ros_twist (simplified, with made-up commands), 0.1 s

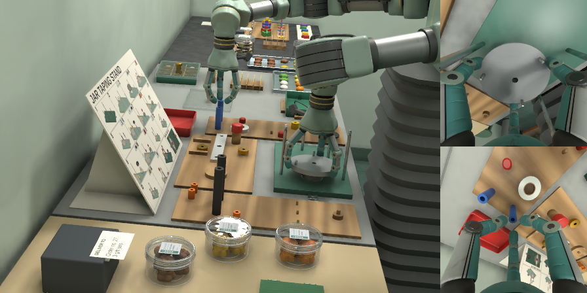R 624 -250 886, 0 1 -100, -17 98 1, 25, tips 0 -21 147, 18 10 147, -18 10 147. L 360 53 833, 0 0 -100, -29 -96 0, 112, tips 0 67 147, 54 -30 147, -55 -31 147. Base. Camera 496 1540 1462, 6 -92 -38, -99 -9 6

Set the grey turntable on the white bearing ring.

right_twist: {linear: {x: 0.000, y: 0.000, z: 0.000}, angular: {x: 0.00, y: 0.00, z: 0.00}}
right_gripper: {position: 0.026}
right_thumb: {thumb_x: 0.000, thumb_y: 0.000, thumb_z: 0.000}
right_index: {index_x: 0.000, index_y: 0.000, index_z: 0.000}
right_middle: {middle_x: 0.000, middle_y: 0.000, middle_z: 0.000}
left_twist: {linear: {x: -0.001, y: 0.000, z: -0.039}, angular: {x: 0.00, y: 0.00, z: 0.00}}
left_gripper: {position: 0.097}
left_thumb: {thumb_x: 0.000, thumb_y: 0.000, thumb_z: 0.000}
left_index: {index_x: 0.000, index_y: 0.000, index_z: 0.000}
left_middle: {middle_x: 0.000, middle_y: 0.000, middle_z: 0.000}
cmd_vel: {linear: {x: 0.000, y: 0.000}, angular: {z: 0.00}}
